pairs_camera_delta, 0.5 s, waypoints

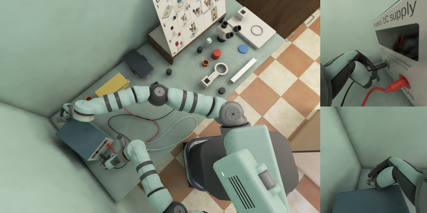R -433 54 819, -55 64 53, -45 -77 45, 3, tips 11 31 104, 18 46 105, 4 46 105. L -259 253 866, -56 10 82, 56 -68 46, 0, tips 14 -33 90, 16 -41 91, 6 -38 53. Base. Camera 940, 1 -26 -96

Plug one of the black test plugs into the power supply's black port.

R: position x=+1 y=+2 z=-1 rotation rx=+0.1 ry=-0.1 rz=+0.1 grip=-3 thumb thumb_x=+2 thumb_y=+5 thumb_z=+0 index index_x=+0 index_y=-1 index_z=+0 middle middle_x=+0 middle_y=+0 middle_z=+0 | L: position x=+1 y=+0 z=-1 rotation rx=-0.1 ry=+0.0 rz=+0.0 grip=+11 thumb thumb_x=+0 thumb_y=+11 thumb_z=+2 index index_x=-2 index_y=-15 index_z=+1 middle middle_x=+0 middle_y=+1 middle_z=+8 | base forward=+0 left=+0 turn_left=+0.0
